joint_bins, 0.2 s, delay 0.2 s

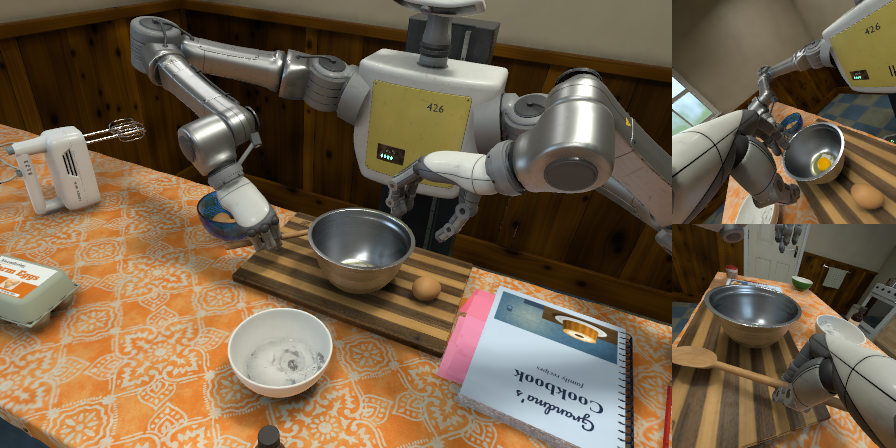R joints 81 81 -82 136 104 -37 15, 470 -154 54, -30 17 -94, 55 83 -3, 0, tips 17 42 135, 19 52 135, 7 48 68, -11 47 60. L joints 65 61 -26 114 130 -79 -32, 507 125 225, -7 -27 -96, 25 93 -28, 52, tips 13 -17 134, 25 -85 136, 7 -84 135, -11 -85 131. Torso joints 580. Camera 1087 225 579, -77 -32 -55, -42 91 6

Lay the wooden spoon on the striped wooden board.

128 127 127 128 127 129 128 0 127 124 129 127 131 129 128 128 128 128 128 128 128 128 128 128 128 128 128 128 128 128 128 128 128 128 128 128 128 128 128 128 128
